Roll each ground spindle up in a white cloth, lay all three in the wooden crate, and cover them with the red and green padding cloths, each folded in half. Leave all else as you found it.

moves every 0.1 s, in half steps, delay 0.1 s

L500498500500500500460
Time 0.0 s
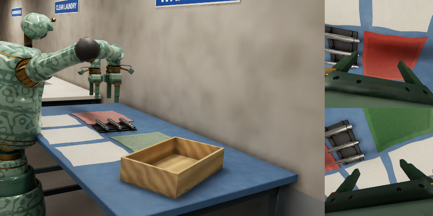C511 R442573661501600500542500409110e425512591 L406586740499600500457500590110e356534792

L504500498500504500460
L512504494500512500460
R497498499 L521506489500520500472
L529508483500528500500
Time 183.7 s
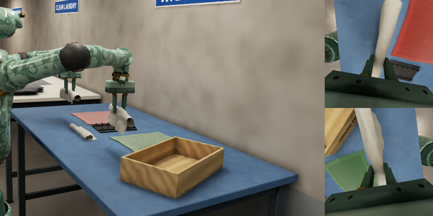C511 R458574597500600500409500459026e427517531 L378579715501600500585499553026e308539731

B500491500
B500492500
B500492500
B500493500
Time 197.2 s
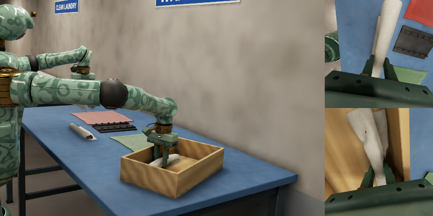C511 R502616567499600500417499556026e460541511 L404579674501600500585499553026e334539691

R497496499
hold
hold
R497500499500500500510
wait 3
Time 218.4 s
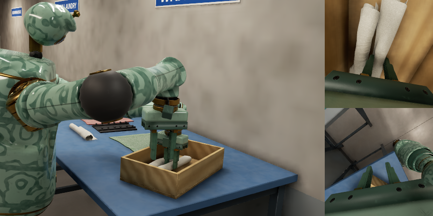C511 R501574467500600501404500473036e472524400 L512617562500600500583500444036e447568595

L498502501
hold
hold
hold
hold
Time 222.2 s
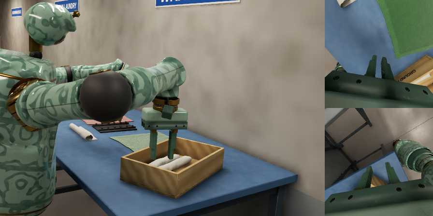C511 R500574467500600501404500473036e472524400 L450589617500600500600500499014e382546647

L427514569501478502500
L427512569501478502500
L430512569501478502500
L429512568500478500500
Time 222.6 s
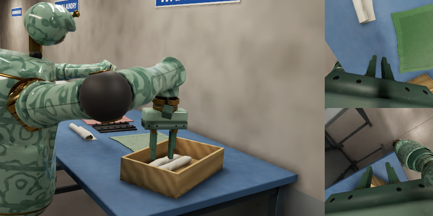C511 R500574467500600501404500473036e472524400 L435592632500600500599500515014e361543646

L427512569500476500500
L427512569500478500500
L429512568501478502500
L429512568501478502500
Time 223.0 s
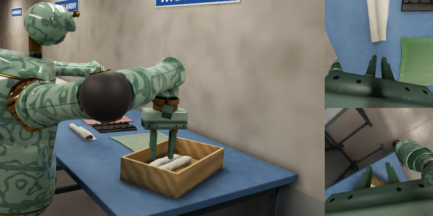C511 R500574467500600501404500473036e472524400 L419594646500600500595500531014e345538640

L432514568500478500500
L433518566500478500500
L438530563500480500500
L446544557502484499500e478506487
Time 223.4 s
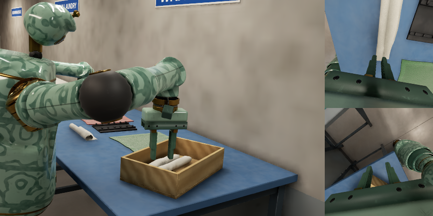C511 R500574467500600501404500473036e472524400 L405598660500600499589500546014e337534635

L459556548502488499500
L470558538501492502500
L478550527501494502500
L485538519
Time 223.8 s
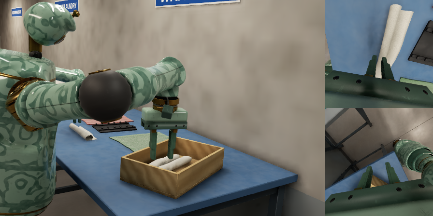C511 R500574467500600501404500473036e472524400 L397609669499600499585501553014e336536635

L493520508
L497506504
hold
hold
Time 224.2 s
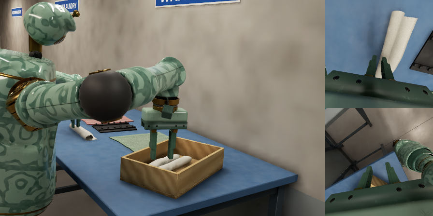C511 R500574467500600501404500473036e472524400 L395613671500600500585500553014e336537635

hold
hold
hold
L502500499
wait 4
L500502500499498498500
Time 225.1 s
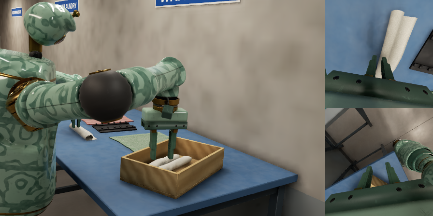C511 R500574467500600501404500473036e472524400 L395613671500600500585500553014e337537635

L500504500
L499506498
L499506498
L500506500
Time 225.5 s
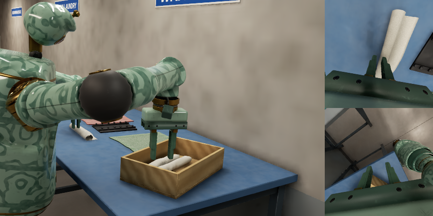C511 R500574467500600501404500473036e472524400 L395615671500600499584500554014e337537635

L498504501
L498504501
L500506500
L500506500
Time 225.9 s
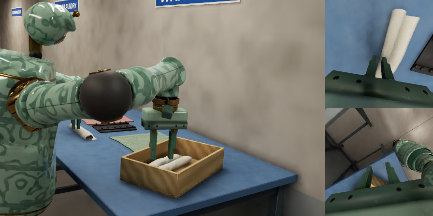C511 R500574467500600501404500473036e472524400 L396615671501600500584500554014e337537635

L498500501
L497500499
hold
hold
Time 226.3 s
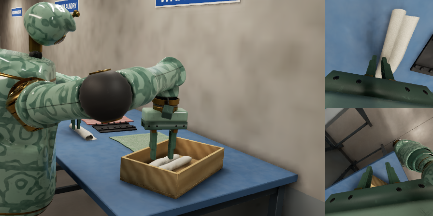C511 R500574467500600501404500473036e472524400 L395615671501600500584500554014e337537635

L500500500
hold
hold
L499502498
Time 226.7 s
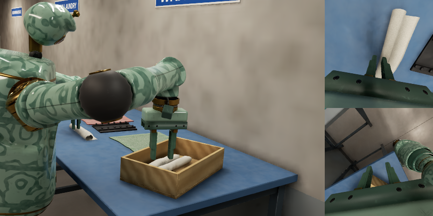C511 R500574467500600501404500473036e472524400 L396615671500600500584500554014e337537635

L500502500
L505502504
L511502508
L513504509
L513504509
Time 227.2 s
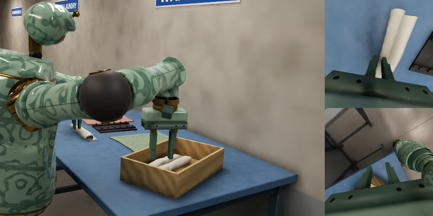C511 R500574467500600501404500473036e472524400 L397615672501600500584500554014e339537636

L513504509
L513504509
L513504509
L513504509
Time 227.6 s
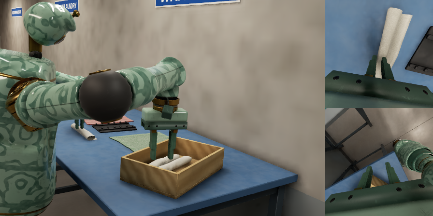C511 R500574467500600501404500473036e472524400 L400615674500600500584500554014e341538638

L513506509
L513506509
L513504509
L513502509
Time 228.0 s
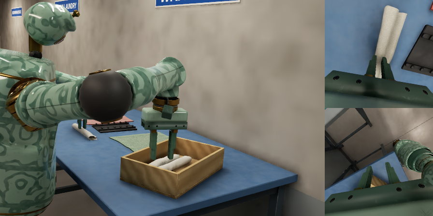C511 R500574467500600501404500473036e472524400 L403616676500600500584500554014e344539640

L513500509
L515502508502500499497
L516504510
L516506510
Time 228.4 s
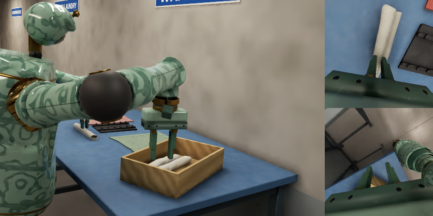C511 R500574466500600501404500473036e472524400 L406615678500600500584500554012e347540641

L513506509
L513504509
L513504509
L516506510500500500503
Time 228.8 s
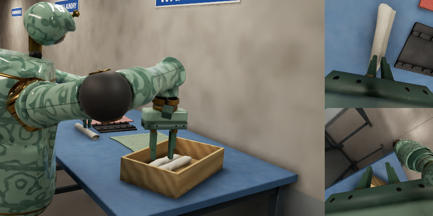C511 R500574467500600501404500473036e472524400 L409615680500600500584500554012e350541642

L515506508
L513506509
hold
hold
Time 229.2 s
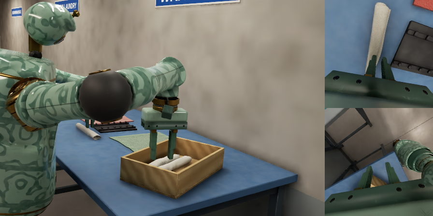C511 R500574467500600501404500473036e472524400 L411615681500600500584500554015e352542643

hold
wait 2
L497494499
L493488495
L487486491
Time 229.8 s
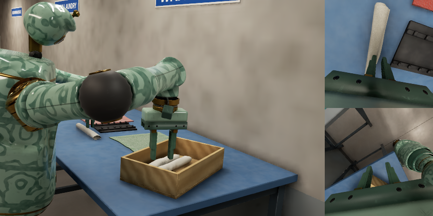C511 R500574467500600501404500473036e472524400 L411615681500600500584500554015e351542643

L482486487
hold
hold
L500500500
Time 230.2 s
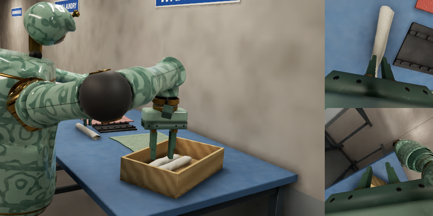C511 R500574467500600501404500473036e472524400 L408613679500600500584500554015e349540642

hold
L499498498500500500529
hold
hold
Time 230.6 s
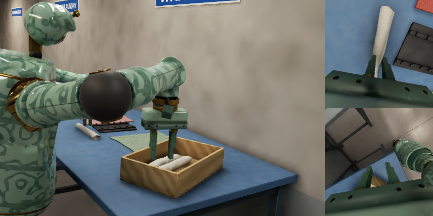C511 R500574467500600501404500473036e472524400 L408613679500600500584500554044e348540641

hold
L497500499
L495500498
L491502496500502500500
L491508496
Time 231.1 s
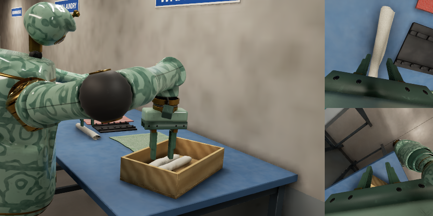C511 R500574467500600501404500473036e472524400 L408613679500600500584500554044e348540641

L494514496
L495520498
L497522499
L500520500
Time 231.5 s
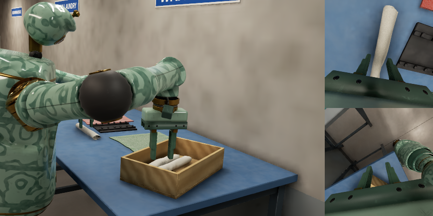C511 R500574467500600501404500473036e472524400 L406616678500600500585500553044e348540641

L500516500
L499514498
L499510498
hold
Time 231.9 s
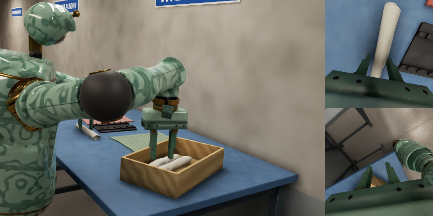C511 R500574467500600501404500473036e472524400 L406620678500600500585500553044e349541642

L500500500
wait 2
L500500500500500500460
L500500500500500500460
L500500500500500500464
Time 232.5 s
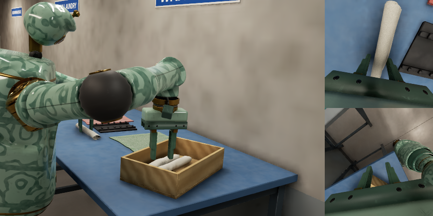C511 R500574467500600501404500473036e472524400 L407620678500600500585500553027e349541642

hold
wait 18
L499476498
L500448496
L503422489
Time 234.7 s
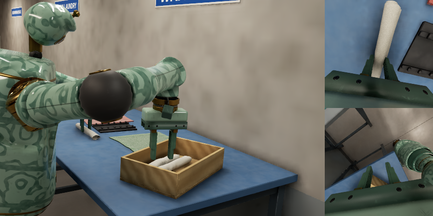C511 R500574467500600500404500473036e472524400 L407617678500600500585500553026e348540641

L510406479
L527416461500508500500
L543438444498516501500
L557460431498522501500
